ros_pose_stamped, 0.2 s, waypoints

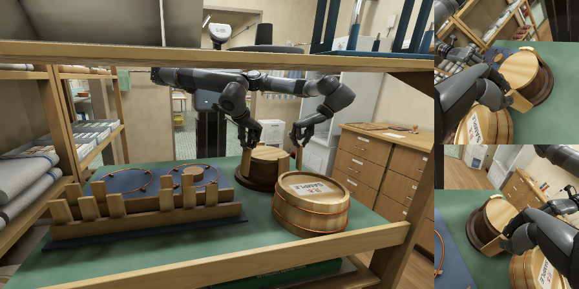R 573 3 979, -2 2 -100, -45 89 3, 5, tips 17 36 123, 24 58 125, 6 57 125, -14 42 56. L 586 227 981, 0 -4 -100, 36 93 -4, 5, tips 17 -35 123, 24 -58 124, 6 -56 125, -14 -43 56. Base. Camera 1245 -278 1227, -92 22 -32, 23 97 1
right_pose: {position: {x: 0.5733, y: 0.0035, z: 0.9786}, orientation: {x: 0.233, y: -0.972, z: -0.012, w: 0.007}}
right_gripper: {position: 0.0053}
right_thumb: {thumb_x: 0.0168, thumb_y: 0.0358, thumb_z: 0.1235}
right_index: {index_x: 0.0245, index_y: 0.0581, index_z: 0.1247}
right_middle: {middle_x: 0.0056, middle_y: 0.0571, middle_z: 0.1245}
right_ring: {ring_x: -0.0135, ring_y: 0.0425, ring_z: 0.0563}
left_pose: {position: {x: 0.5856, y: 0.2269, z: 0.9812}, orientation: {x: 0.184, y: 0.983, z: -0.019, w: 0.003}}
left_gripper: {position: 0.0055}
left_thumb: {thumb_x: 0.0166, thumb_y: -0.0348, thumb_z: 0.1231}
left_index: {index_x: 0.0245, index_y: -0.0576, index_z: 0.1242}
left_middle: {middle_x: 0.0056, middle_y: -0.0558, middle_z: 0.1246}
left_ring: {ring_x: -0.0135, ring_y: -0.0425, ring_z: 0.0562}
base: {forward: 0.0000, left: 0.0000, turn_left: 0.000}

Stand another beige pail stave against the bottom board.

right_pose: {position: {x: 0.5693, y: 0.0263, z: 0.9613}, orientation: {x: 0.288, y: -0.958, z: -0.012, w: 0.005}}
right_gripper: {position: 0.0000}
right_thumb: {thumb_x: 0.0187, thumb_y: 0.0518, thumb_z: 0.1177}
right_index: {index_x: 0.0235, index_y: 0.0494, index_z: 0.1214}
right_middle: {middle_x: 0.0056, middle_y: 0.0492, middle_z: 0.1208}
right_ring: {ring_x: -0.0134, ring_y: 0.0425, ring_z: 0.0562}
left_pose: {position: {x: 0.5677, y: 0.2253, z: 0.9631}, orientation: {x: 0.270, y: 0.963, z: -0.017, w: -0.006}}
left_gripper: {position: 0.0000}
left_thumb: {thumb_x: 0.0187, thumb_y: -0.0494, thumb_z: 0.1178}
left_index: {index_x: 0.0235, index_y: -0.0503, index_z: 0.1216}
left_middle: {middle_x: 0.0056, middle_y: -0.0484, middle_z: 0.1210}
left_ring: {ring_x: -0.0134, ring_y: -0.0426, ring_z: 0.0561}
base: {forward: 0.0001, left: 0.0000, turn_left: 0.000}
